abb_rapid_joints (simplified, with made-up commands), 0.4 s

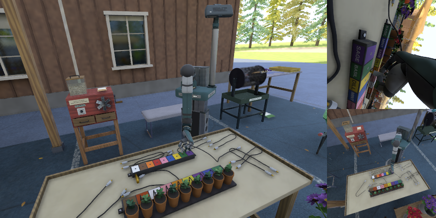R joints -24 68 112 -67 -71, 589 204 74, 83 -26 -50, 30 95 0, 2, tips 18 33 107, 18 56 109, 6 45 62. Torso joints 792. Base. Camera 1363 613 712, -76 -53 -37, -55 83 -5
MoveAbsJ [-23.8,68.2,112.3,-66.9,-70.7], v10, fine, tool0;
g_MoveTo 1.8;
Set_thumb [17.9,33.4,107.0];
Set_index [18.4,55.7,108.8];
Set_middle [6.2,44.8,62.3];
Set_torso [792.3];
Set_base [0.0,0.0,0.0];

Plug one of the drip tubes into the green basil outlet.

MoveAbsJ [-24.1,68.2,112.2,-64.7,-68.8], v30, fine, tool0;
g_MoveTo 0.0;
Set_thumb [20.0,54.4,93.9];
Set_index [24.6,33.8,90.9];
Set_middle [6.2,44.8,62.4];
